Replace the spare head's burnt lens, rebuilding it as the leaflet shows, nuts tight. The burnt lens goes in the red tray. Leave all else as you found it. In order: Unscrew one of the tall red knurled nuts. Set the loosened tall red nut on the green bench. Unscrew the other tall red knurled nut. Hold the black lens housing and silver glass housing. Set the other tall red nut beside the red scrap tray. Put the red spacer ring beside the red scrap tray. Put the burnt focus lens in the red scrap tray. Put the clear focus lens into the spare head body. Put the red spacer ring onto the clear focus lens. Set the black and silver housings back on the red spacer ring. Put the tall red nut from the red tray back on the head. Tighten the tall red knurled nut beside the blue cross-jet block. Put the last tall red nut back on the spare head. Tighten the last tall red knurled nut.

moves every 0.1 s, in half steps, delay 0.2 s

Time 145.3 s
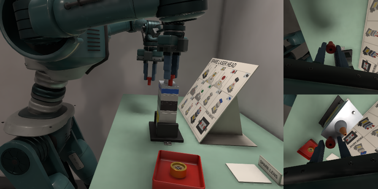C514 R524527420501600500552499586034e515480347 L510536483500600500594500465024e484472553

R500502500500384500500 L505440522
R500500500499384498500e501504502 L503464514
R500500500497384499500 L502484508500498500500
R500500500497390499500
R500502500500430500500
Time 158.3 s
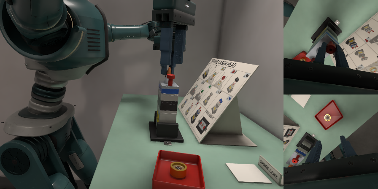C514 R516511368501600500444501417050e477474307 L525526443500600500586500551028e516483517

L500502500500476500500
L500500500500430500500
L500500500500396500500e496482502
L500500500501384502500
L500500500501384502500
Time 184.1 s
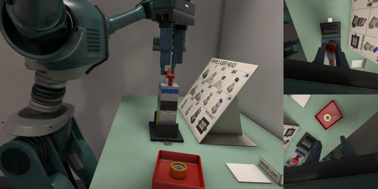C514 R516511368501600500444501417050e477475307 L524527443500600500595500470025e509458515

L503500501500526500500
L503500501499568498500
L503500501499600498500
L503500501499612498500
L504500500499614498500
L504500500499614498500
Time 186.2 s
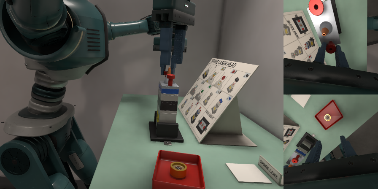C514 R516511368501600500444501417050e477475307 L525527443499600500419499558025e515477517

L501500497499616498500
L502500499499616498500
L499500498499616498500
L499500498500616500500
L500500500500618500500e502508499
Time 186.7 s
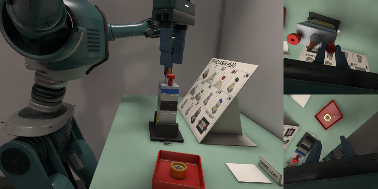C514 R516511368501600500444501417050e477475307 L525527443500600500506500600024e516480517

L500500500500594500500
L500500500499548498500
hold
L500500500500504500500
hold
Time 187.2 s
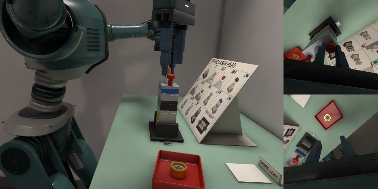C514 R516511368501600500444501417050e477474307 L525527443500600500577500564025e516482517

L501500502500510500500
L501500502500524500500
L501500502500526500500
L501500502500516500500
hold
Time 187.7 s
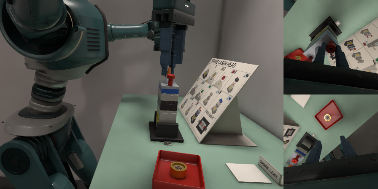C514 R516511368501600500444501417050e477474307 L525527443500600500581500558025e516483517

hold
L501500502500502500525
hold
L500500500500500500500
hold
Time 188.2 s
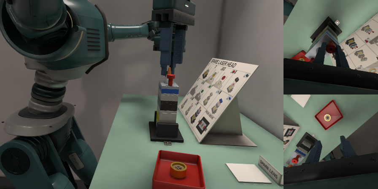C514 R516511368501600500444501417050e477474307 L525527443500600500585500552029e516483517

hold
hold
L500498500
L500488500
L500476500
L499452503
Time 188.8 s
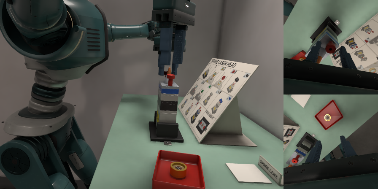C514 R516511368501600500444501417050e477474307 L525526443500600500585500552050e516483517

L499434510500496500500
L493434538500486500500
L488448570500476500500e466470559
L484468593500468500500e449466582
L483482600501464502500e441478589
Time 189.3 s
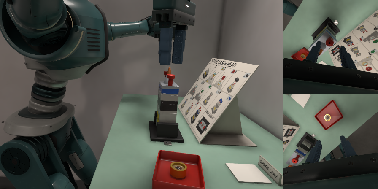C514 R516511368501600500444501417050e477474307 L524514446500600500583500556050e514477519

L482490603501464502500e436496589
L482494603501464502500e434508583
L482494603500464500500e428512577
L483494600500464500500e426514569
L484494593501468502500
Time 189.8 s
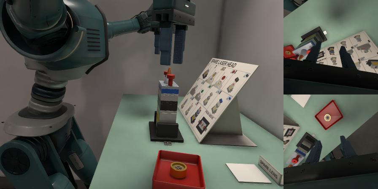C514 R516511368501600500444501417050e477474307 L520509471500600499562500579050e499474541

L485494583503472501500
L490496558503480501500
L494496535500486500500
L497498515
hold
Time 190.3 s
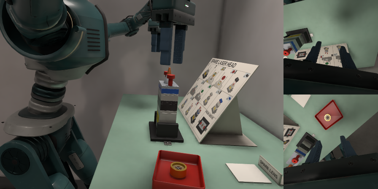C514 R516511368501600500444501417050e477475307 L516508493500600500539500592050e482478555

hold
hold
hold
hold
hold
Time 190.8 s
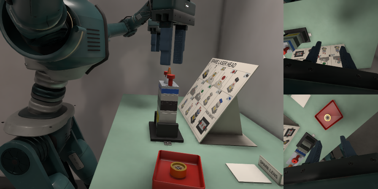C514 R516511368501600500444501417050e477474307 L516507495500600499536501593050e481478556

hold
hold
hold
hold
hold
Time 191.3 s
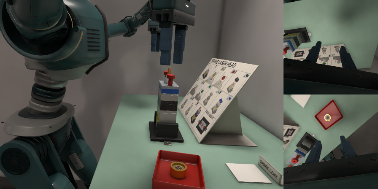C514 R516511368501600500444501417050e477474307 L516507495500600499536501593050e481478556

done
